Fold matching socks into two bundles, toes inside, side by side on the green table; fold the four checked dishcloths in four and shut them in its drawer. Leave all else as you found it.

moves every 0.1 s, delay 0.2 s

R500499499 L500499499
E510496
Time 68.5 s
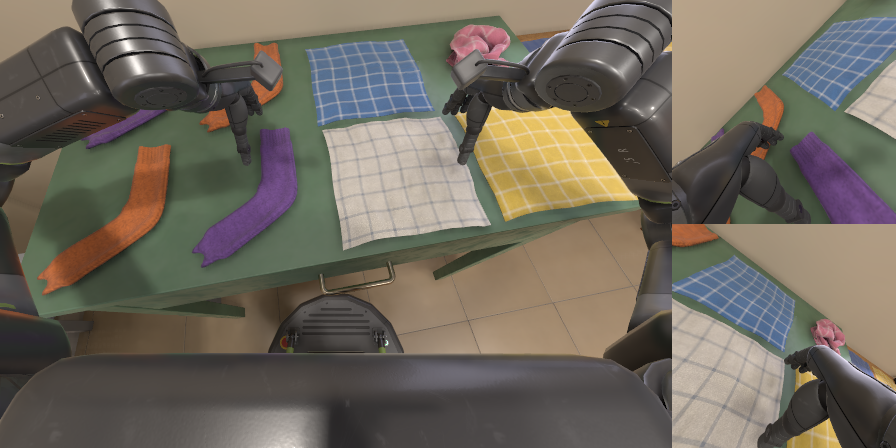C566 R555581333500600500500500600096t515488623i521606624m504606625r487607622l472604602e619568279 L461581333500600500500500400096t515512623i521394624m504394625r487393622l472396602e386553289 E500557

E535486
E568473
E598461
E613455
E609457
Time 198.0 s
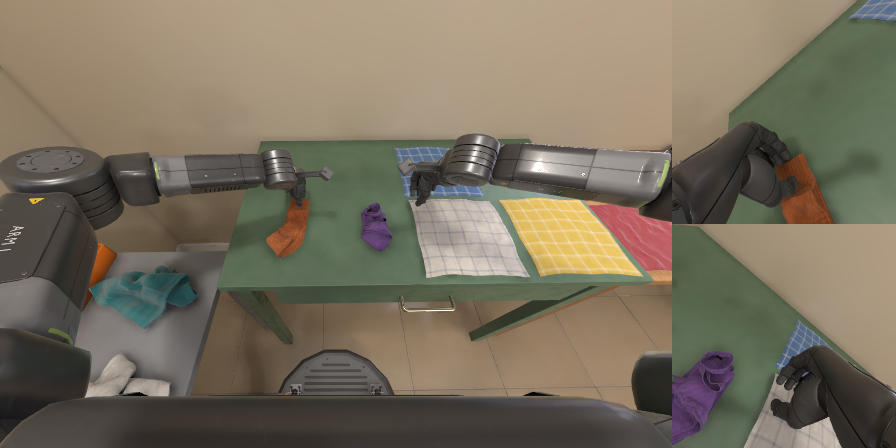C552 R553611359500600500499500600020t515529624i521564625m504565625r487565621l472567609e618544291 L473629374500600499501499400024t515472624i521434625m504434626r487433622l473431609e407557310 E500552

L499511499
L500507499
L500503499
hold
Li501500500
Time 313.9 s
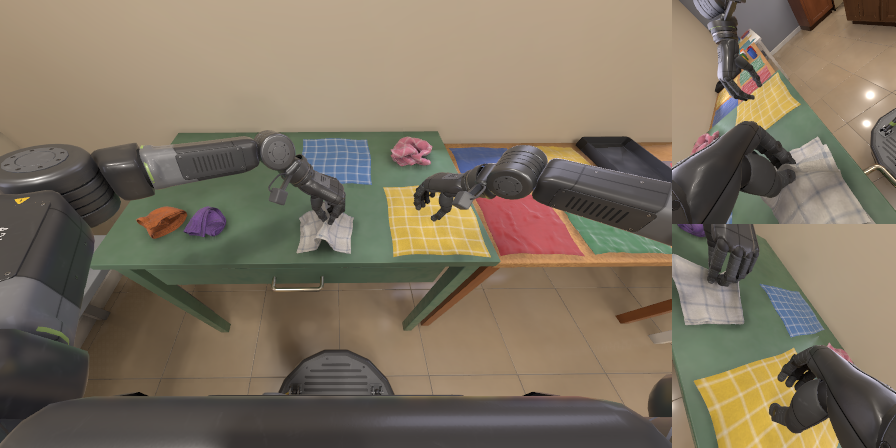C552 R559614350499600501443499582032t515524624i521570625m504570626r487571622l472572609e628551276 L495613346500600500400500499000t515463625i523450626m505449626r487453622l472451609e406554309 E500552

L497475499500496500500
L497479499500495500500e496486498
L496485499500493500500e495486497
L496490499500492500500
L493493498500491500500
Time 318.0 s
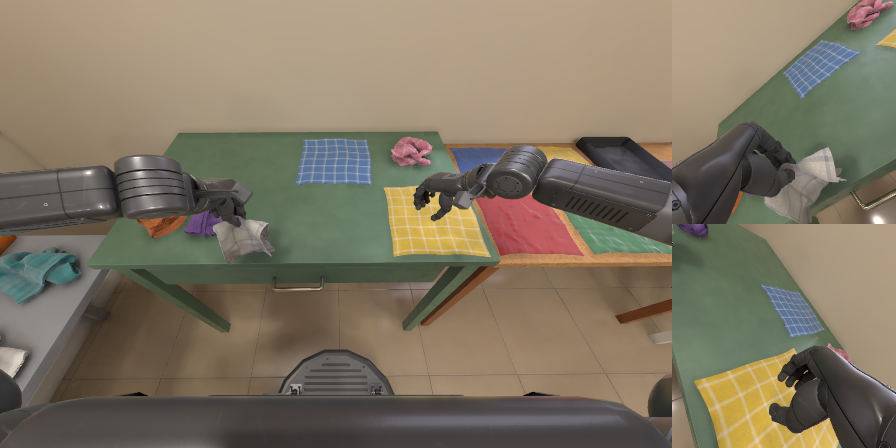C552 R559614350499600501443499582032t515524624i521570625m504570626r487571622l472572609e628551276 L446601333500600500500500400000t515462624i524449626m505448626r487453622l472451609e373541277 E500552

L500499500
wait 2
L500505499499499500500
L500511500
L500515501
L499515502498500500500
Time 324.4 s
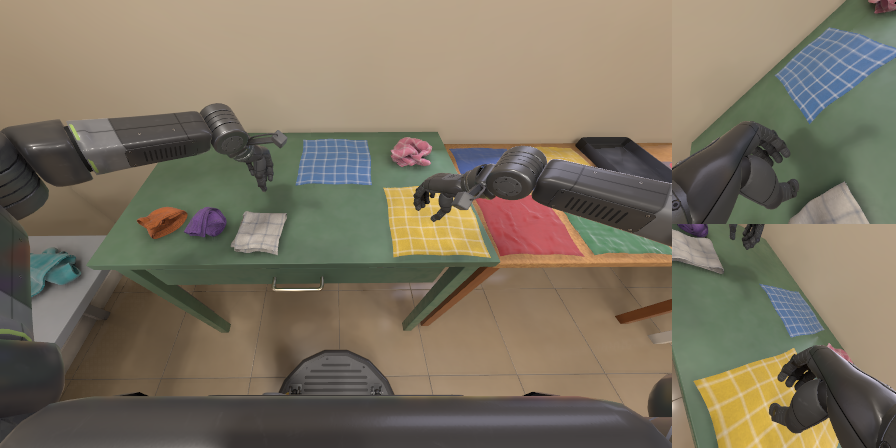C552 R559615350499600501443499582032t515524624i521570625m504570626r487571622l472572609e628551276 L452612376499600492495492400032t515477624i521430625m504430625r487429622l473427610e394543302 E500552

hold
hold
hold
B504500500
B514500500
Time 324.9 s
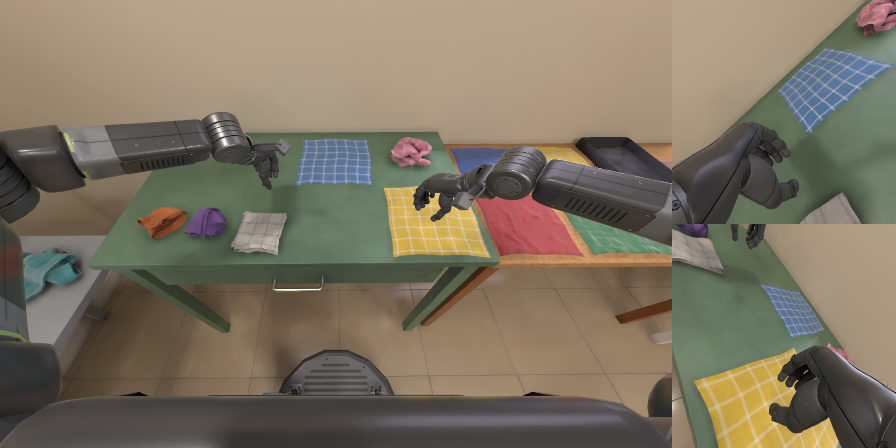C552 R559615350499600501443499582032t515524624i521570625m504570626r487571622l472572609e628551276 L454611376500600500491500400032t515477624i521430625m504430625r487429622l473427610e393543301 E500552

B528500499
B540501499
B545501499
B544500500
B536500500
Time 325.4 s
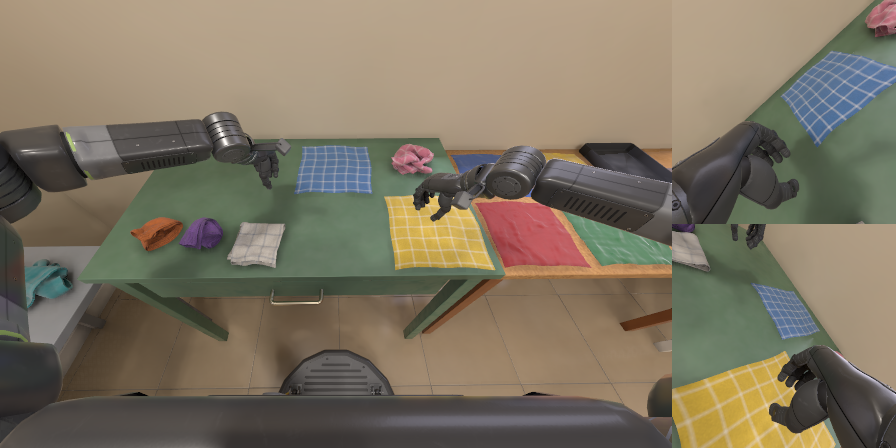C552 R559615351499600501443499582032t515524624i521570625m504570626r487571622l472572609e628551277 L454611377500600500491500400032t515477624i521430625m504430625r487429622l473427610e394543302 E500552

B522500500
hold
hold
hold
hold
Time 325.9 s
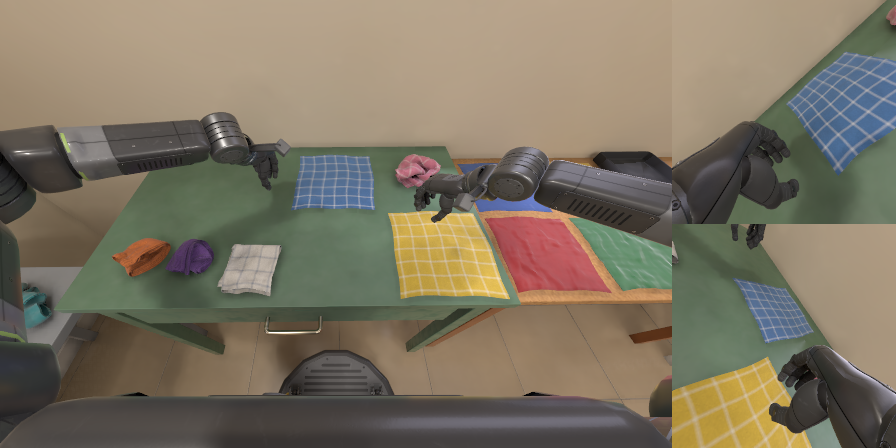C553 R559614349499600501443499582032t515524624i521570625m504570626r487571622l472572609e628551274 L454611375500600500491500400032t515477624i521430625m504430625r487429622l473427610e393543300 E500552

hold
hold
hold
hold
hold
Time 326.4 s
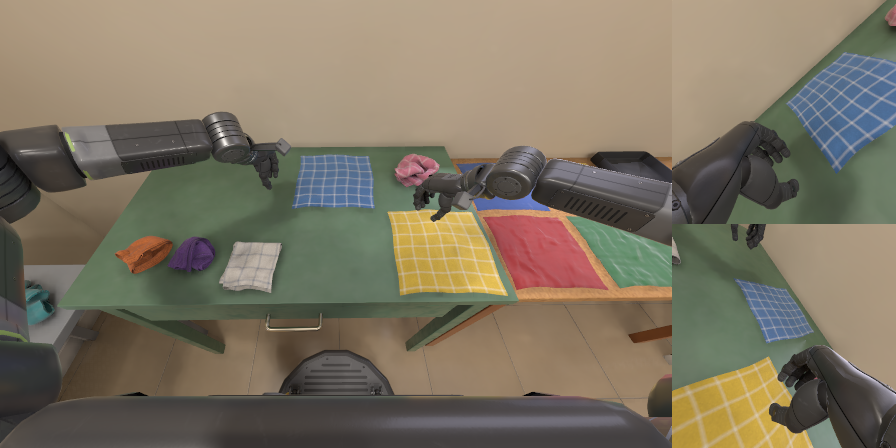C552 R559615350499600500443499582032t515524624i521570625m504570626r487571622l472572609e628551275 L454611376500600500491500400032t515477624i521430625m504430625r487429622l473427610e393543301 E500552

hold
hold
R494499508500502500500t500499500i500501500m500501500r500501500l500501500 L503500503t500501500i500499500m500499500r500499500l500499500
R488499516500505500500 L506500506
R483499522500506500500t500499500l500501500 L507499509
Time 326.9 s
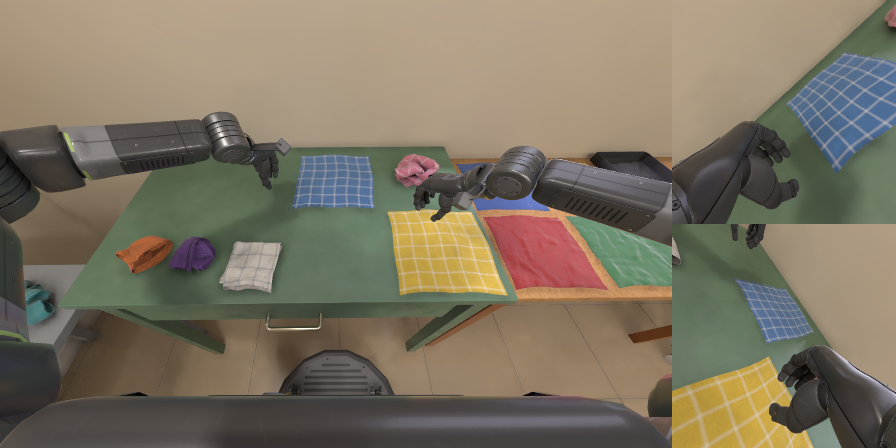C552 R559615351499600501444499583032t515523624i521570625m504570626r487571622l472573609e627551277 L454611377500600500491500400032t515477624i521430625m504429625r487429622l473427610e394543302 E500552

R482499524500507500500 L507500510
R481499525500508499500 L508500511
R481499526500508499500 L509500511500501500500
R481498527500508500500 L510500512
R481498529501508500500 L510502513
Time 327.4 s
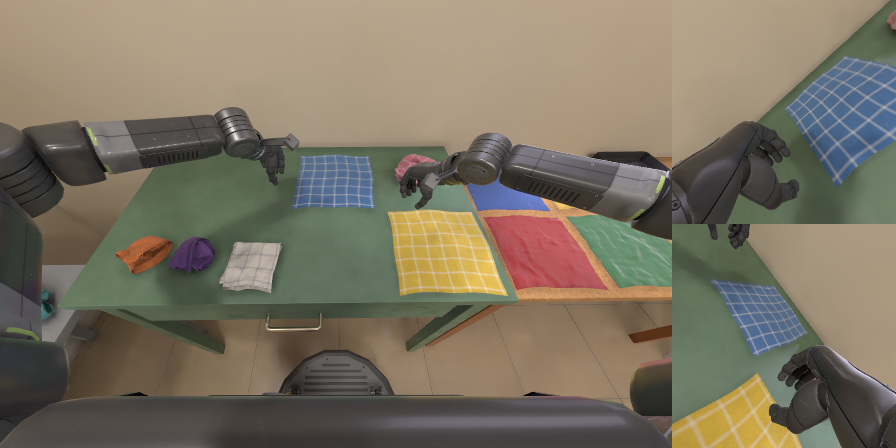C552 R550615364500600500455500589033t515523624i521571625m504571626r487572622l472573609e618552290 L459611382500600499491499400033t515477624i521429625m504429626r487428622l472427610e399544305 E500552

R481499529501508500500e473500526 L510503514
R481500529500508500500e472498525 L509503514
R482498529500508500500 L509503515501500500500
R483499528500508500500 L509504515
R484498528501507500500 L509504514
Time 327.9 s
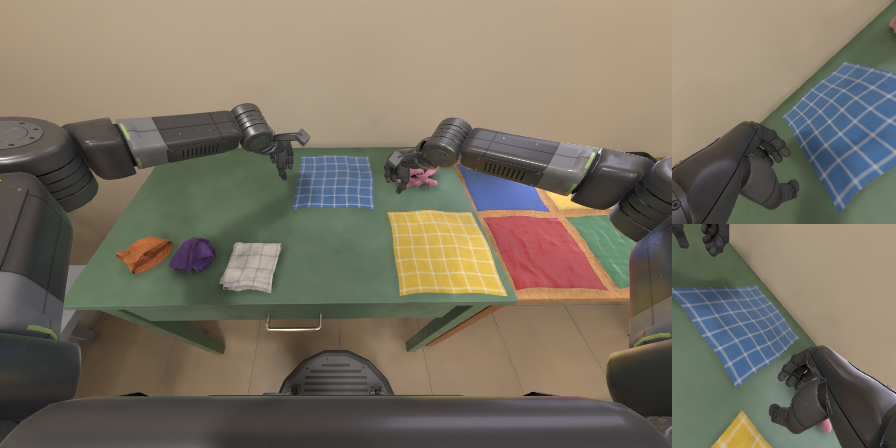C552 R540615379500600499468501595033t515523624i521571625m504571626r487572622l472573609e605553302 L464614390500600499490499400033t515477624i521429625m504429626r487428622l472427610e407546310 E500552

R484499527501507500500 L509505514
R485500526501507499500 L508506514
R486502524501506499500 L508506514
R488508523501506500500 L507510514
R490513521500505500500 L507513513e521510507
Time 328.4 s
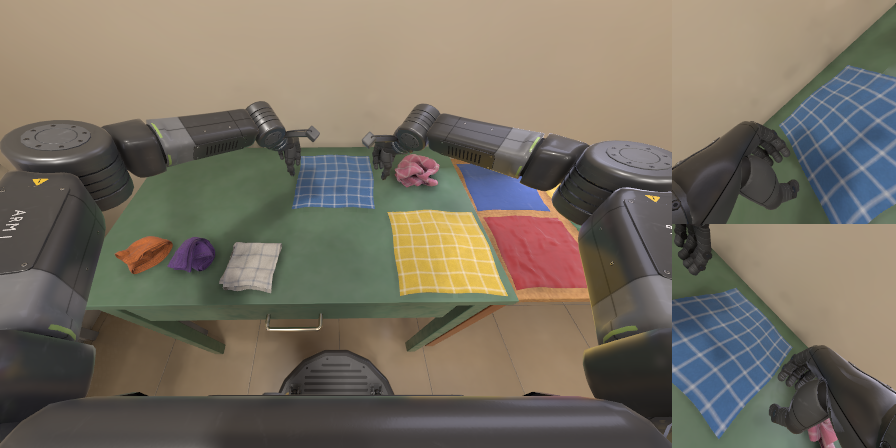C552 R532616394500600500481500598033t515523624i521571625m504571626r487572622l472573609e590555311 L469617398500600500490500400033t515477624i521429625m504429626r487428622l472427610e416550314 E500552

R491519520500505500500 L506517512e520512505
R492521518501504500500 L506518511e520514504
R493520516501504500500 L505517510e520515504
R495517512501503500500 L504514508e518513503
R497510507 L502508504
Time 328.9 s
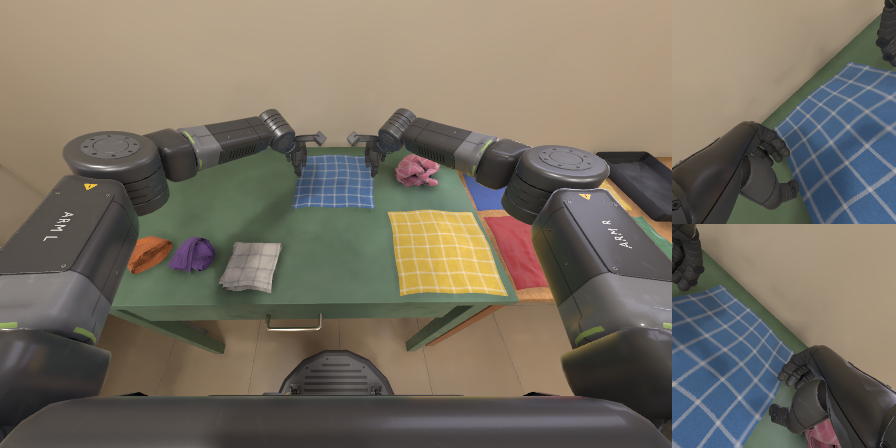C552 R528625403500600499488501599033t515523624i521571625m504571626r487572622l472573609e576561315 L472625404500600500490500400033t515477624i521429625m504429626r487428622l472427610e426556316 E500552

hold
L500499499
hold
hold
hold
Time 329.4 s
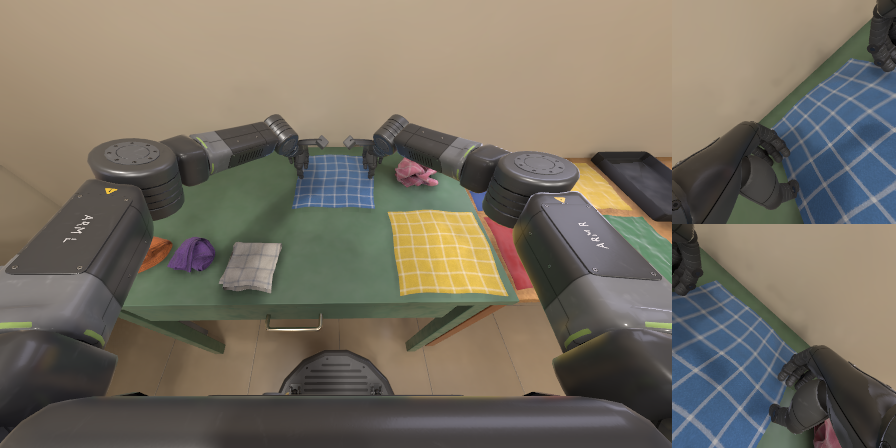C552 R527628406500600500489500599033t515523624i521571625m504571626r487572622l472573609e573562316 L472628406500600500490500400033t515477624i521429625m504429626r487428622l472427610e428558317 E500552

hold
hold
L501498498
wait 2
R501499499
L500498499
hold
R500502497 L500502499
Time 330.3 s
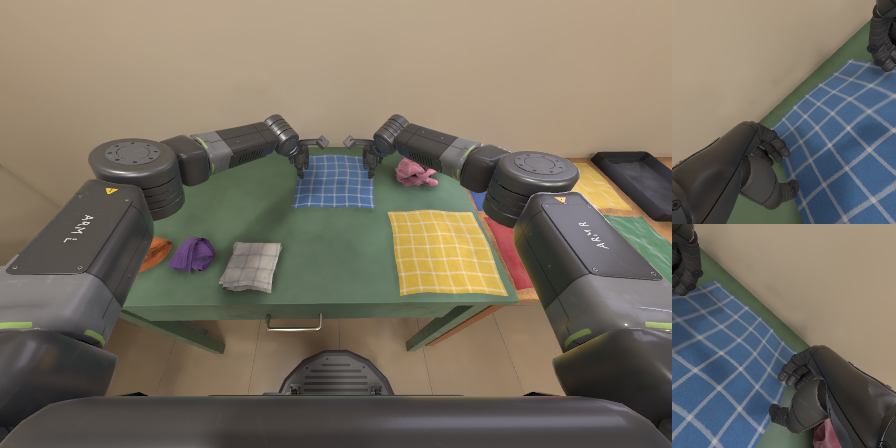C552 R528628406500600500489500599033t515523624i521571625m504571626r487572622l472573609e573563316 L472628406500600500490500400033t515477624i521429625m504429626r487428622l472427610e428558317 E500552

R500509495 L499509499
R500515495 L499515499
R500516497 L500516499
R499512498 L500512499
R500507499 L500507498
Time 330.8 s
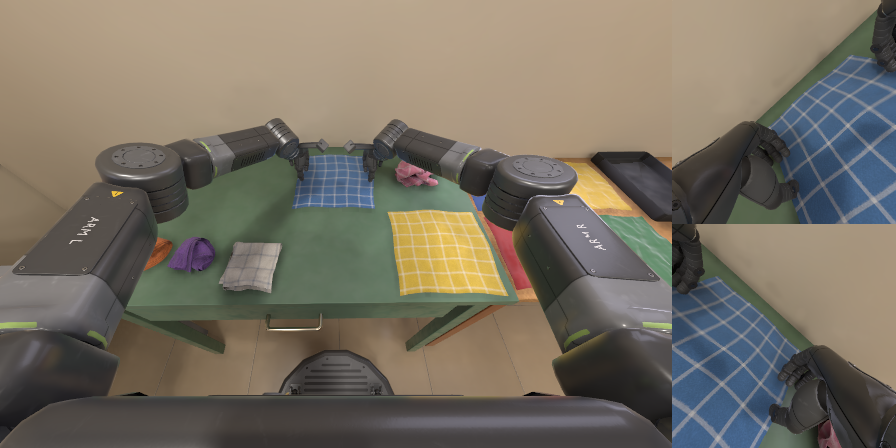C552 R528633405500600500489500599033t515523624i521571625m504571626r487572622l472573609e572565315 L472633406500600500490500400033t515477624i521429625m504429626r487428622l472427610e430561317 E500552

R500504498
hold
Rm500501500 Lt500501500
hold
Lt500501500
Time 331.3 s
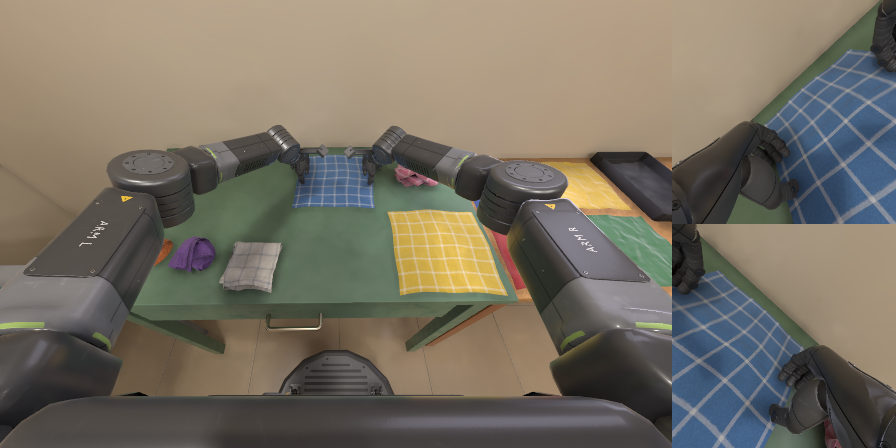C552 R528634405500600501489499599033t515522624i521571625m504571625r487572622l472573609e572566316 L472634407500600501490501400033t515477624i521429625m504429625r487428622l472427610e431563317 E500552

hold
Rm501501500 Lt500501500
R500503498 L500503498m500499501
Lt500502501
Rt501502501i500497500m500499501r500497500l500497500 Lt500499500i500502500m500502500r500504500l500502500
Rt501504500i500495500m499496500r500495500l500495500 Lt500496500i500504500m500504500r500506500l500504500
Rt500505500i500495500r500495500l500495500 Lt500495500m500505500r500506500l500504500
Rt500506500i500495500m500495500r500495500l500495500 Li500504500m500504500r500506500l500505500
R500503499i500494500m500496500r500495500l500495500 Lt500495500i500504500m500504500r500506500l500505500
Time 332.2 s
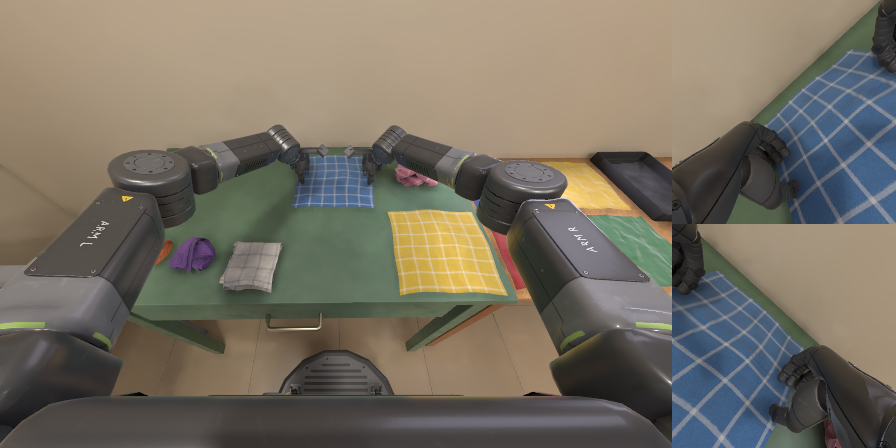C552 R527634405500600500489500599029t515524625i521567626m504568625r487567622l472569609e572566316 L472634407500600500490500400028t515476624i521432625m504433625r487434622l472430610e431563317 E500552

Rt501506500i500494500m500496501r500495500l501495500 L500502499t500495500i500504500m500504500r500506500l500506500
R500503499t501507499i500494499m500495500r500495500l501495500 Lt501495500i500504500m500504500r500506500l500506500
Ri500494500m500495500r500495500l500495500 Lt501494500i500504501m500504501r500506500l500506500
R500502499t501506500i500495500m500495500r500495500l500495500 Lt501494499i500504500m500504500r500506499l500506500
Ri500495500m500495500r500495500l500495500 Lt501493500i500505500m500505500r500506499l500506500
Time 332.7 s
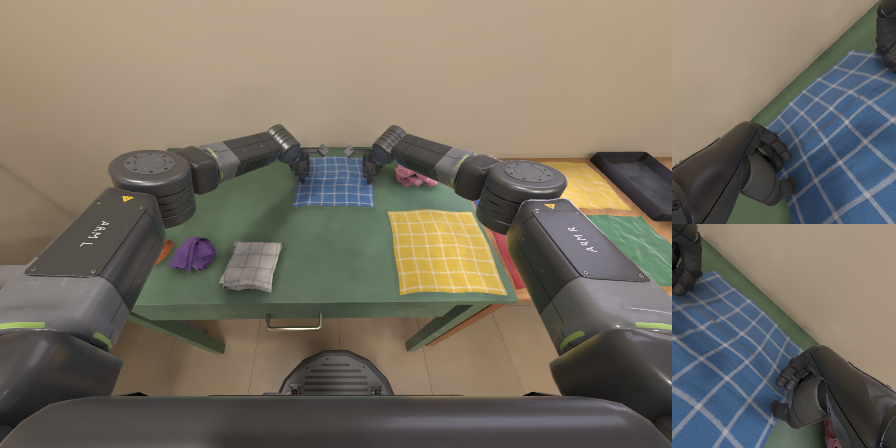C552 R527634405500600500489500599014t515531624i521558625m504561625r487560622l473561609e571566316 L472634406500600500490500400018t514472625i521438625m504439625r487443622l472439610e431563317 E500552

Rt500504500i500494500m500495500r500495500l500495500 Lt500494500i500506500m500505500r500506500l500506500
R501503498t500506500i500495500m500495500r500495500l500495500 Lt500494500i500506500m500505500r500505500l501506499
Rt500506500i500494499m500495500r500495500l500495500 Lt500492499i500507499m500505500r501504500l501506499
Rt500506500i500494499m500495500r500494500l500494500 Lt500492499i500507499m500505500
Rt500502499m500495500r500495500 Lt500493499i500506499m500505500
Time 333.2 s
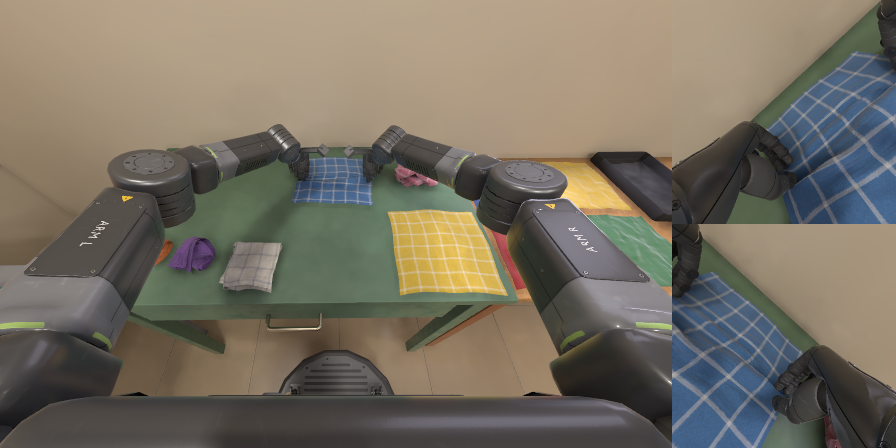C552 R527634405500600500489500599002t515536625i521552626m504554625r487553622l472554609e572566316 L472634407500600500490500400006t515465625i521444626m504445625r487451622l472448609e431562317 E500552

R501503499m500495500 Li500506499m500505500r500501500
Rt501512497i499495498m500498499 Lt500498499i500506498m500505499
R501502498t502524492i498490496m501497497 Lt500489497i499505498m500502499
Rt503534486i498485493m501494496 Lt501477492i498510496m500505497
Rt504535484i498483492m501493496 Lt503467486i498515494m501508496
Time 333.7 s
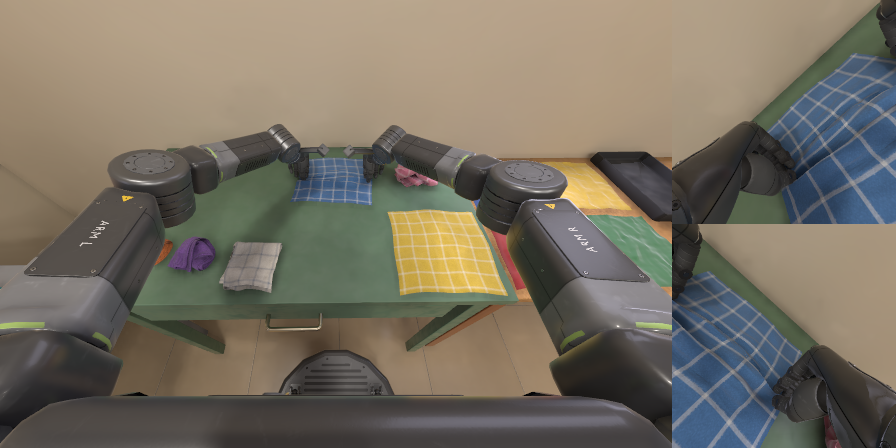C552 R527634405500600500489500599000t515536625i521549625m504549625r487547622l472549609e572566316 L473634407500600501490501400000t516464625i522449625m504450626r488453622l473451609e431562317 E500552

R501503499 L498502498t503467484i498516492m501509495
Lt503467484i498517492
Rt504531485
R500502498 L500503498
hold
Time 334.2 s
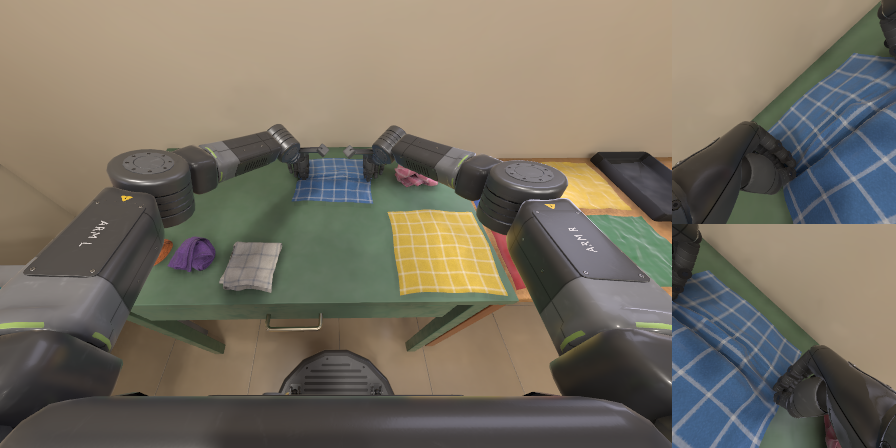C552 R527634405500600500489500599000t515540625i521551626m505550625r487547622l472549609e572566316 L472634406500600500490500400000t516460625i522448626m504450625r488453622l473451609e431562317 E500552

R500503498
hold
L500502498
hold
R499503499 L500503498
hold
hold
R500502498
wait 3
R500496498 L500495498
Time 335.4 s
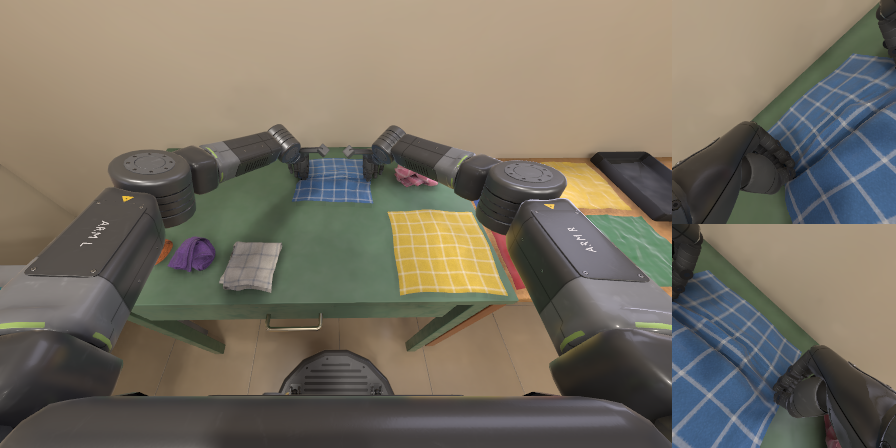C552 R527634405500600500489499599000t515541625i521551626m505550625r487547622l472549609e571566316 L472634407500600500490500400000t516460625i522448626m504450625r488453622l473451609e431562317 E500552

R500489498 L500488498499500499500
R500481499499501501500 L500481498
R500476498 L500477497500501499500
R501474497500500502500 L500474496500501499500
R500474497500500502500 L500473496500500498500
R501472498500500502500 L500472496500500498500
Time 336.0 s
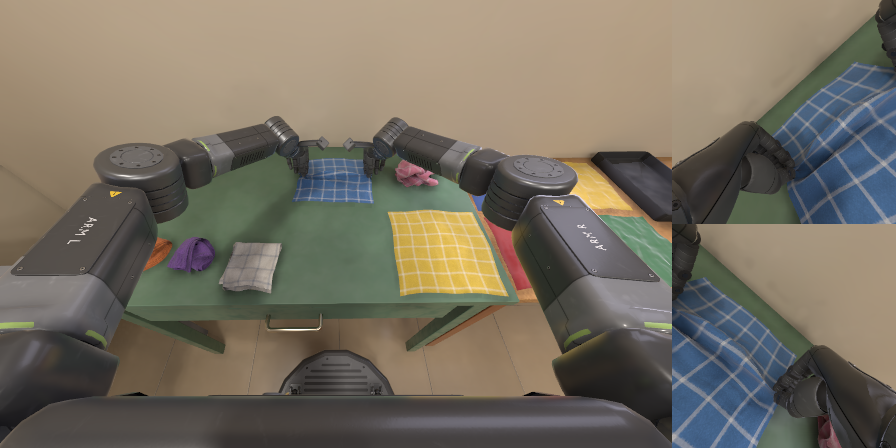C552 R527627404499600499490501599000t515540625i521551626m505550625r487547622l472549609e575562315 L473627405501600500490500401000t516460625i522448626m504450625r488453622l473451609e427558316 E500552

R501470497499500502500 L500470496499501497500
R501467495499499503500e508483499 L500467494499501497500e490482499
R501465494500499503500 L500465493500501497500
R501465492500498503500 L500466490500502497500
R501468490499498503500 L500468489499502497500
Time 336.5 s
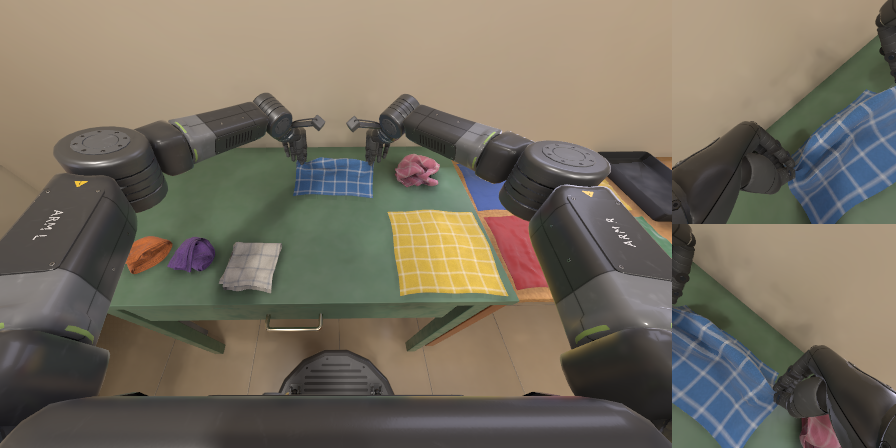C552 R527612403495600499489501599000t515540625i521551626m505550625r487547622l472549609e580555315 L473612404506600499489500401000t516460625i522448626m504450625r488453622l473451609e422550315 E500552

R501476489499498503500 L500476488499502497500
R501484488 L500484487
R502491485500498502500 L500492483499501498500
R502495481500498502500 L501495480500502498500
R501498477500499502500 L500496476500502498500e483495493
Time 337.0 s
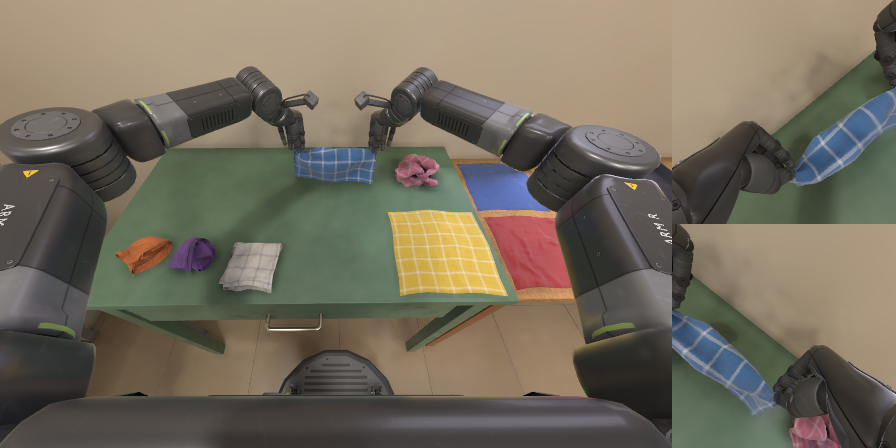C552 R528600399490599498486501599000t515540625i521551626m505550625r487547622l472549609e587551313 L473600398510599498486500401000t516460625i522448626m504450625r488453622l473451609e414545313 E500552

R500498474500499502500 L500497474e483495492
R501497473 L500498473499501499500e483496491
R501498472499499501500e517496491 L500499473499501499500e484497491
R501499474499499501500 L500498474500501499500e486497492
R500499477 L500498477500501499500e488497493
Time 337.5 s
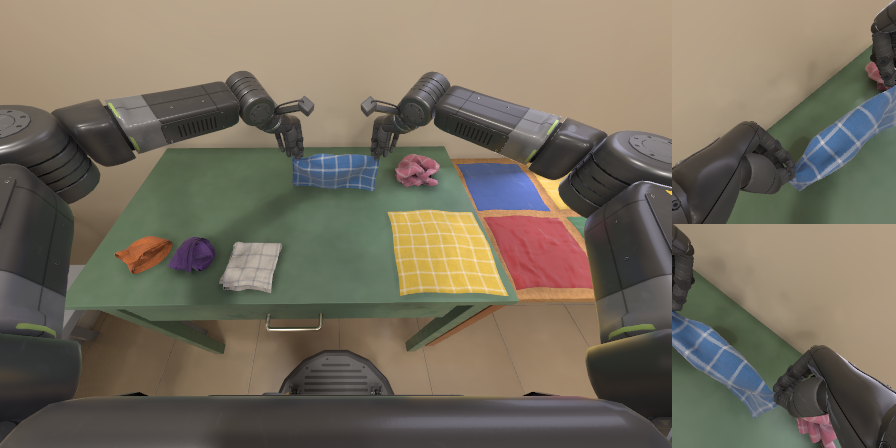C552 R528599385487599498484500599000t515540625i521551626m505550625r487547622l472549609e597550308 L473599385513599497483500401000t516460625i522448626m504450625r488453622l473451609e405542308 E500552

R500499485500499500500 L500499485
L500501493
hold
L500499500
hold
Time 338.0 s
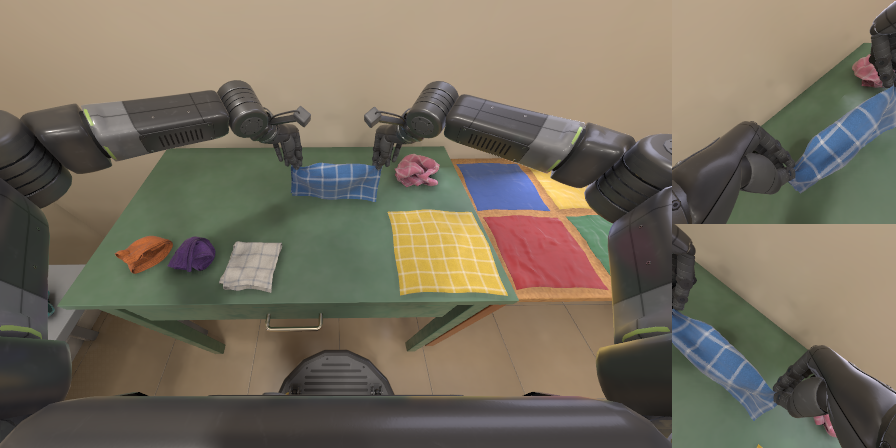C552 R528599380487599497483500599000t515540625i521551626m505550625r487547622l472549609e600550306 L474599379514599497483500402000t516460625i522448626m504450625r488453622l473451609e401542306 E500552

hold
hold
hold
hold
hold
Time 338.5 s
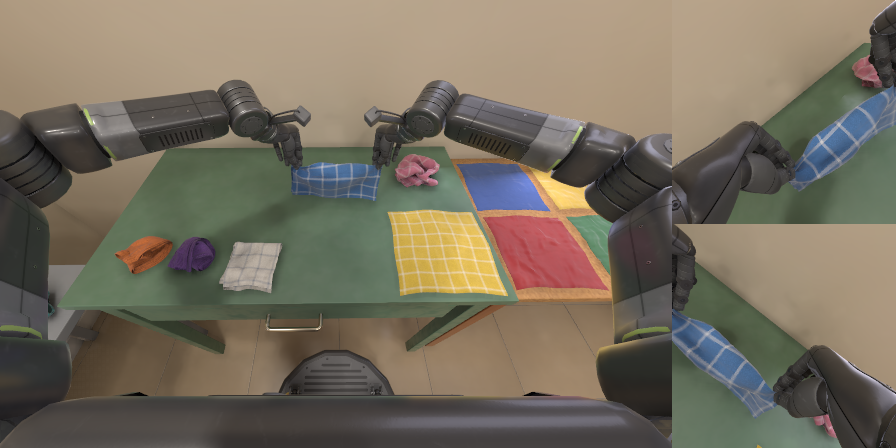C552 R528599379487599497483501598000t515540625i521551626m505550625r487547622l472549609e600550306 L474599379514599497482500402000t516460625i522448626m504450625r488453622l473451609e401542306 E500552

hold
hold
hold
hold
hold
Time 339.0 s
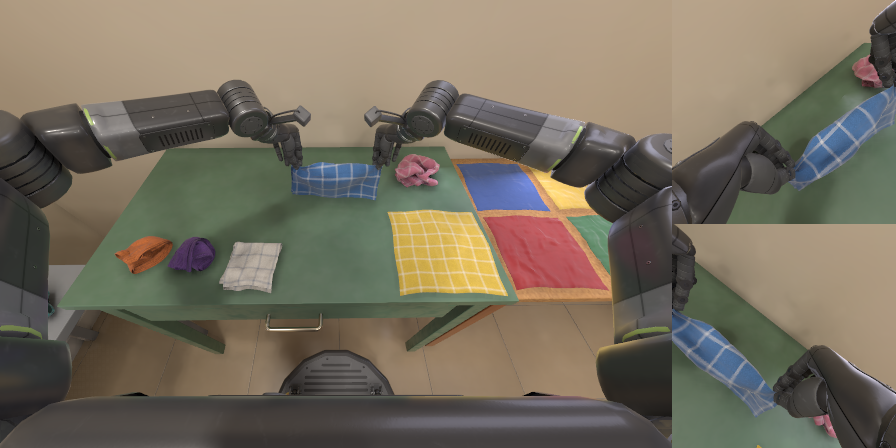C552 R528599380487599497483501598000t515540625i521551626m505550625r487547622l472549609e600550306 L473599379514599497482500402000t516460625i522448626m504450625r488453622l473451609e401542306 E500552

hold
hold
hold
B496500500
B484500500
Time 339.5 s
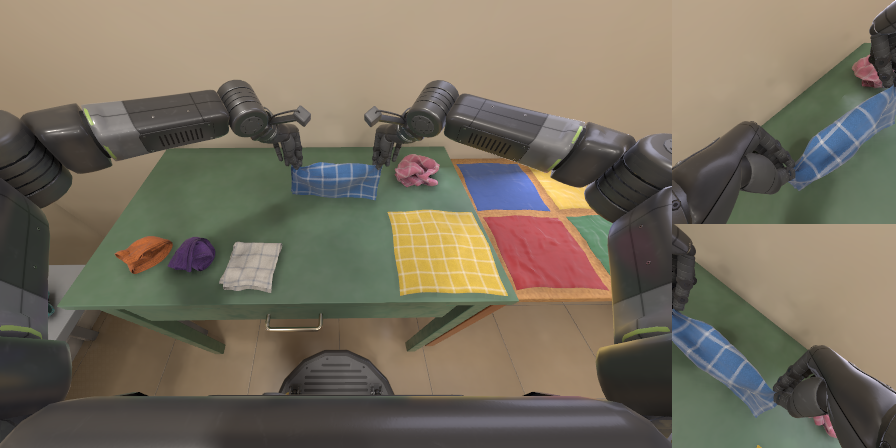C552 R528599380487599497483501598000t515540625i521551626m505550625r487547622l472549609e600550306 L473599379514599497482500402000t516460625i522448626m504450625r488453622l473451609e401542306 E500552

B468500500
B456499500
B450499500
B454499499
B467500499
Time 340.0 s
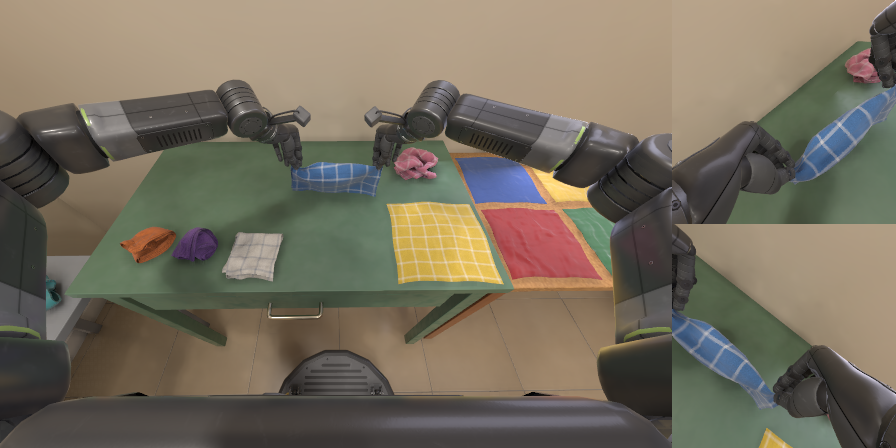C553 R528599378487599497483501598000t515540625i521551626m505550625r487547622l472549609e601549301 L474599378514599497482500402000t516460625i522448626m504450625r488453622l473451609e401541301 E500552

B483500500
hold
hold
hold
R500496495
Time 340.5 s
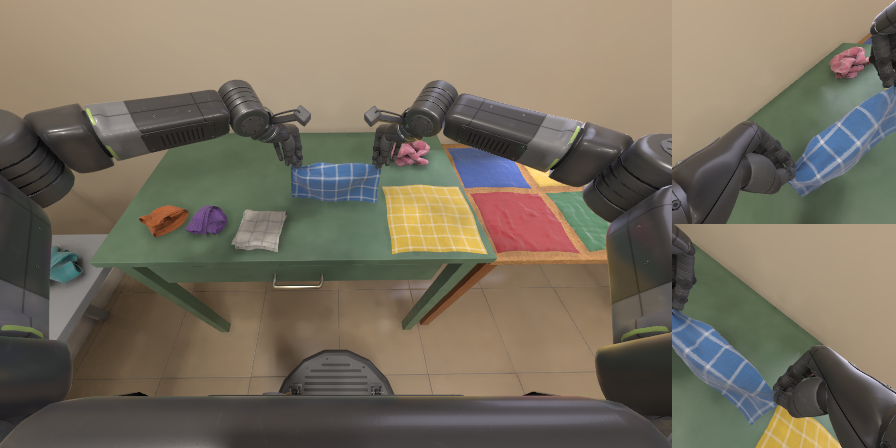C552 R528599381487599497483501599000t515540625i521551626m505550625r487547622l472549609e600550307 L473599380514599497483500402000t516460625i522448626m504450625r488453622l473451609e402542308 E500552

hold
hold
hold
hold
hold
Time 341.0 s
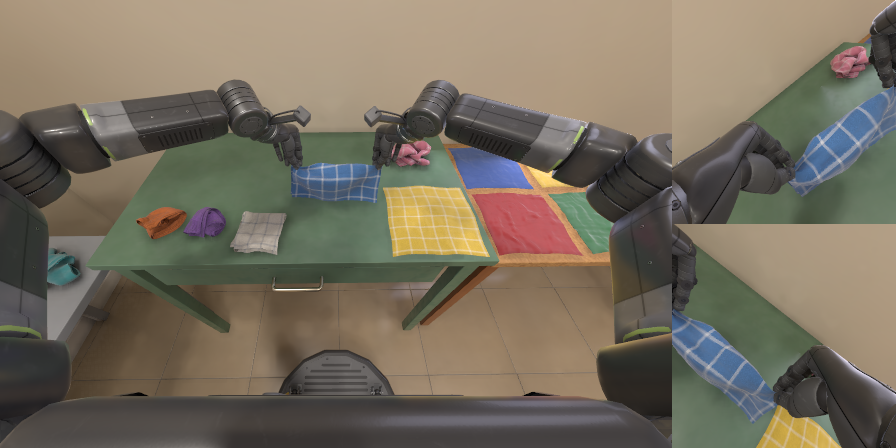C552 R528599379487599497483500598000t515540625i521551626m505550625r487547622l472549609e600549306 L473599379514599497482500402000t516460625i522448626m504450625r488453622l473451609e401542307 E500552

hold
hold
hold
hold
hold
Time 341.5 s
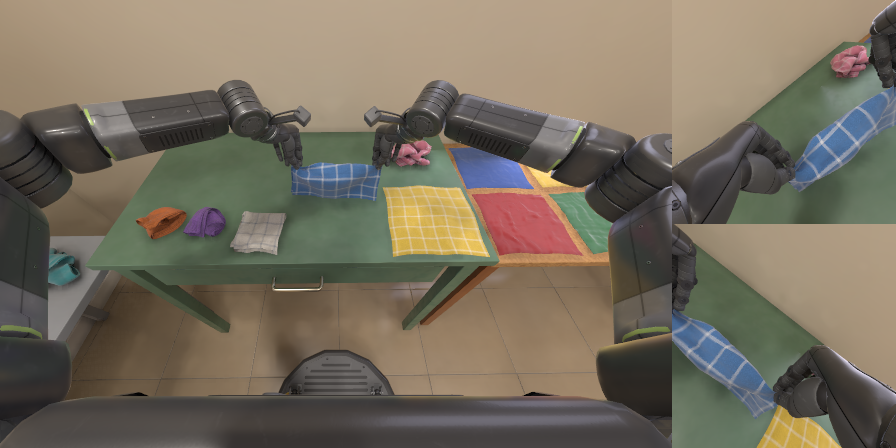C552 R528599379487599497483501598000t515540625i521551626m505550625r487547622l472549609e600549306 L474599379514599497482500402000t516460625i522448626m504450625r488453622l473451609e401542306 E500552

R500499491 L500499491
R500499481 L501499481
R500499474 L500498475
R500498473 L501498473
R500499474 L500499473
